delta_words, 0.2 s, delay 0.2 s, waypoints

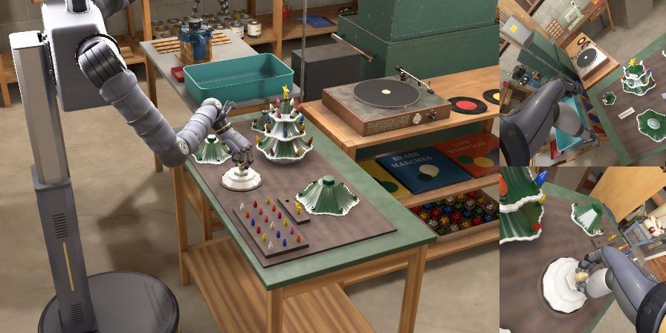R -36 1164 1943, 0 100 0, 87 0 -50, 13, tips 12 32 124, 25 59 125, 6 61 125, -10 43 56, -22 42 51. L -147 729 2264, 0 100 0, -94 0 -35, 96, tips 15 12 123, 21 -106 124, 4 -106 125, -13 -107 122, -28 -104 102. Base. Camera 2037, 0 52 86, 100 1 0

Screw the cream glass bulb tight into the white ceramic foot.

R left 1 down 1 tipaway 0 open 12t500493500i500508500m500507500r500500501l501499500 L right 0 B500500500
